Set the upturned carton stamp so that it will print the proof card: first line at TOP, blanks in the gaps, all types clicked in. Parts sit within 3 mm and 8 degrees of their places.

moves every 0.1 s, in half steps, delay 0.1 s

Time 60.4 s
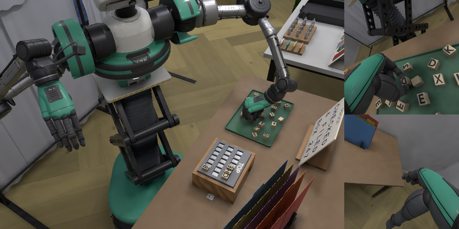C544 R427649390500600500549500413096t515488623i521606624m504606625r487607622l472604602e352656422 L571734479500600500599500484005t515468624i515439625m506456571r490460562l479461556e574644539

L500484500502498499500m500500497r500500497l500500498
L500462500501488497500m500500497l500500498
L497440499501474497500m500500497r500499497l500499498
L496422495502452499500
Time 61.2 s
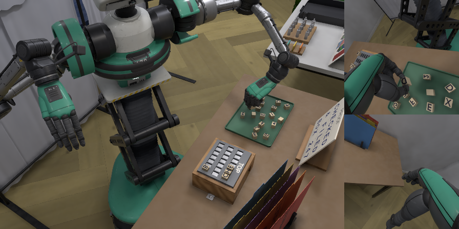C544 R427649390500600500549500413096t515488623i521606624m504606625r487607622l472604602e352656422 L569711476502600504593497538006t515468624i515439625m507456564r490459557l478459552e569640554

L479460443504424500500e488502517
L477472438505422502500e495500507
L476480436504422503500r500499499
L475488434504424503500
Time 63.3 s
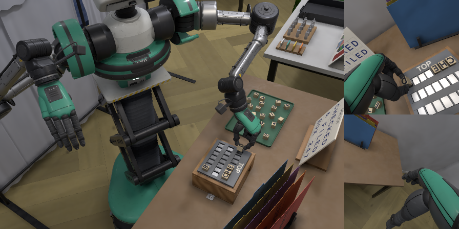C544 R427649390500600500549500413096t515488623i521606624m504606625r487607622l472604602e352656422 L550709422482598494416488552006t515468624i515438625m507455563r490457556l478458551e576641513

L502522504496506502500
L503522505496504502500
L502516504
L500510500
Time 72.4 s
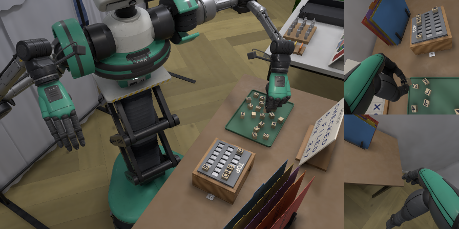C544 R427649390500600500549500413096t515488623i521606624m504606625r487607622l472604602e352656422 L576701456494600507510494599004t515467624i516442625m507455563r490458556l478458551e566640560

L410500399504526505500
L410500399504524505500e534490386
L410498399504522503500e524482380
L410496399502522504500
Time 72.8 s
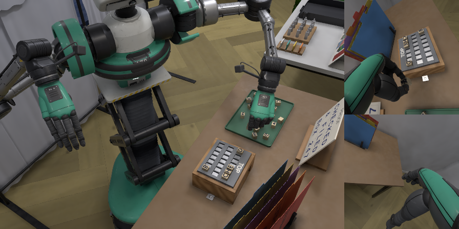C544 R427649390500600500549500413096t515488623i521606624m504606625r487607622l472604602e352656422 L557701434492599513528490595004t515467624i516442625m507455563r490458556l478458551e575638537

L410496399502522504500
L410496399504522503500
L410500401503520501500
L421510414501516502500e469502389
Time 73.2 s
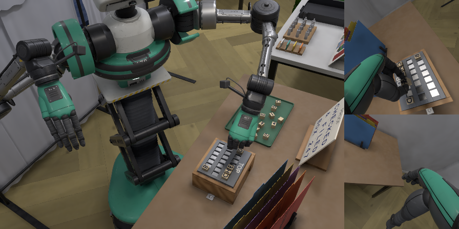C544 R427649390500600500549500413096t515488623i521606624m504606625r487607622l472604602e352656422 L538700413493598517544488589004t515467624i516442625m507455563r490458556l478458551e576636509

L438522430501512502500
L463530456500508500500
L483534479500506500500
L497526495
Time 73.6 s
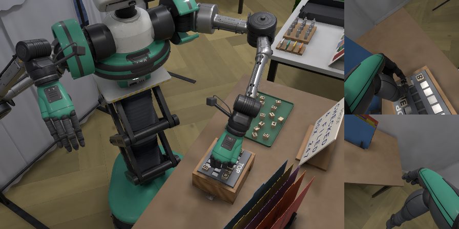C544 R427649390500600500549500413096t515488623i521606624m504606625r487607622l472604602e352656422 L526706400494598520551486585004t515467624i516442625m507455563r490458556l478458551e569638489

L502514499
L503506501
hold
hold
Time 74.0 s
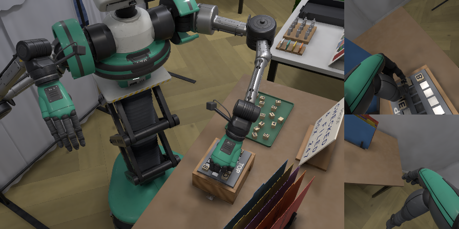C544 R427649390500600500549500413096t515488623i521606624m504606625r487607622l472604602e352656422 L526709400494598519552487584004t515467624i516442625m507455563r490458556l478458551e568640488

hold
L502504499497496499500t502487496r499499500
L501510497495492498500
L499516498
L500518500
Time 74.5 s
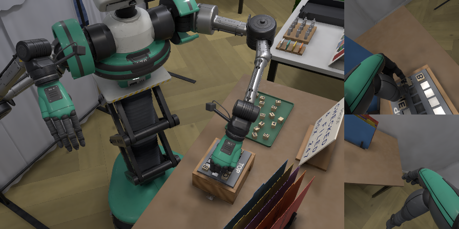C544 R427649390500600500549500413096t515488623i521606624m504606625r487607622l472604602e352656422 L526710399494598517550488586004t515467624i516441625m507455563r490457556l478458550e569640488

L500518500
L500514500
L501510497
L501506497
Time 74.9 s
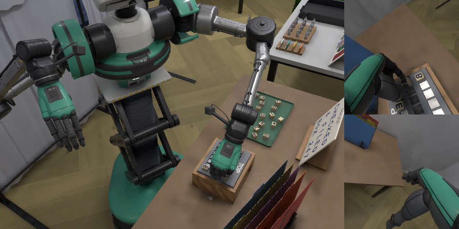C544 R427649390500600500549500413096t515488623i521606624m504606625r487607622l472604602e352656422 L526713399494598517549488586004t515467624i516441625m507455563r489457556l478458550e569642488

L500504496497498499500
L501504497495498498500
L501502502487500495500
L498504505479500492500e511488523
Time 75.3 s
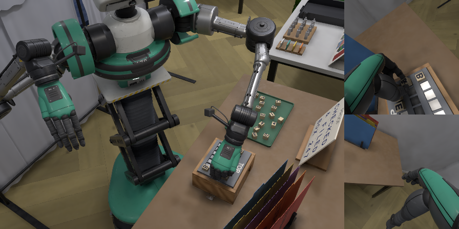C544 R427649390500600500549500413096t515488623i521606624m504606625r487607622l472604602e352656422 L526715399494599515548489587004t516467624i516442625m507455563r489457556l478458550e569642488

L497504508478500491500
L495504509480500492500
L498504505487500495500
hold
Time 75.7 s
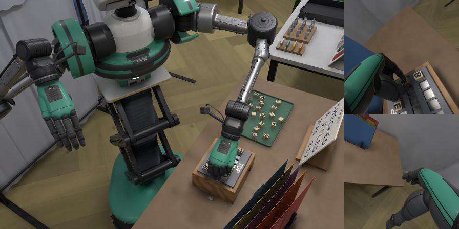C544 R427649390500600500549500413096t515488623i521606624m504606625r487607622l472604602e352656422 L526715399500600501548499588004t516467624i516441625m507455563r489457556l478458550e571640493

hold
hold
L500500500t501493498i501506498
Lt500501500i500501500
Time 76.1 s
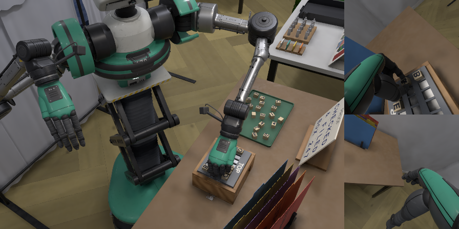C544 R427649390500600500549500413096t515488623i521606624m504606625r487607622l472604602e352656422 L526716400501600498548501588004t516467624i516441625m507455563r489457556l478458550e571640494

L500502500i500499500
Lt500501500i500498500
L500500500t500502500i500498500
L500496500t500503500i499497500
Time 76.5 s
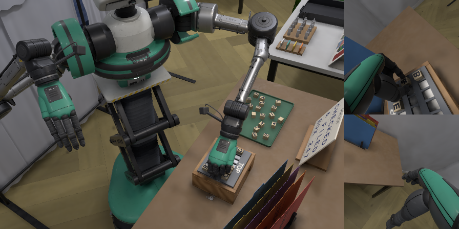C544 R427649390500600500549500413096t515488623i521606624m504606625r487607622l472604602e352656422 L526716400501600498548501588007t516469624i516440625m507455563r489457556l478458550e571640494

L500488500t500505500i499494500m500500502r500502503l500502503
L501480502502500499500t500503500m500501507r501503504l500501503
L501476502507504497500m500500505r500502506l501502506
L502476504513506496500i500498500m500500503l501501503
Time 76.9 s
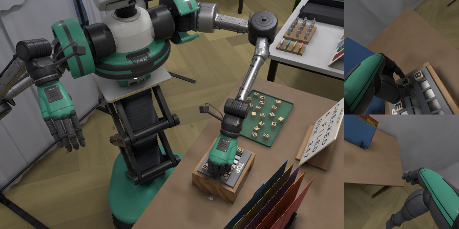C544 R427649390500600500549500413096t515488623i521606624m504606625r487607622l472604602e352656422 L526714400501600499548501588013t515473624i516434625m507456566r490459559l478459553e571640494

L509484514515506495500m499500502r500501503
L518494523513506496500m499499503r500500502l500500502
L514506520i499500500m500500502r500500502
L506514508m500500502r500500502
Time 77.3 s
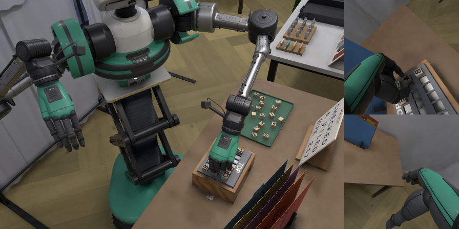C544 R427649390500600500549500413096t515488623i521606624m504606625r487607622l472604602e352656422 L528710403505600508552491585015t515474624i516432625m506456570r490460563l478461556e571637493

L501520502m500500502r500500502l500500502
L500520500m500500502
Lm500500502l501500501
L503518505504500498500i500497501
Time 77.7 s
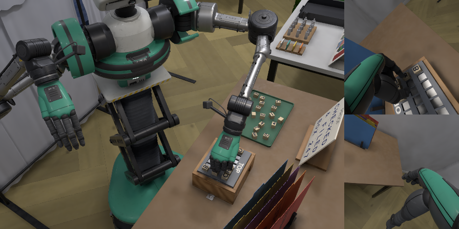C544 R427649390500600500549500413096t515488623i521606624m504606625r487607622l472604602e352656422 L528712403504600508552491585013t515474624i515435624m506456573r490460566l478461559e571639494

L504518505i500495501
Li500495502
Li499495502
Lt499498501i499497502
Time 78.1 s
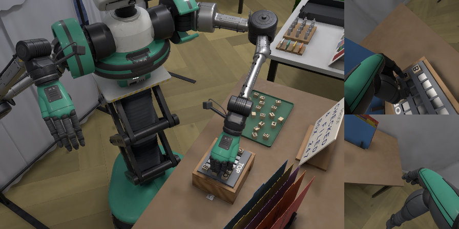C544 R427649390500600500549500413096t515488623i521606624m504606625r487607622l472604602e352656422 L528712403504600508552491585013t515474624i516435624m506456574r490460566l479460559e571639494

L503510505t500497500i500499500
L504502505t500492499i500505499m500500499r500499498l500500499
L507478510504498498500t500500499i500499501m500500501r500499500l500500501e504480509
L514452520502492499500t500502500
L538448551498480501500i500498501r500500501
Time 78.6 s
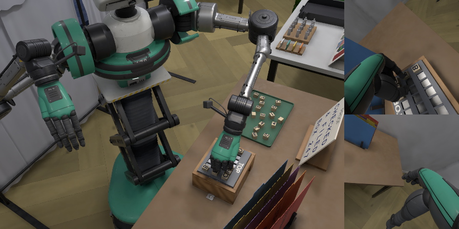C544 R427649390500600500549500413096t515488623i521606624m504606625r487607622l472604602e352656422 L529711404505599509552490585007t515469624i515437625m506456573r490459565l479460559e572637495

L564464582498468501500
L580486602496460502500
L581498605496456502500e510506642
L581502605498452501500e496510639
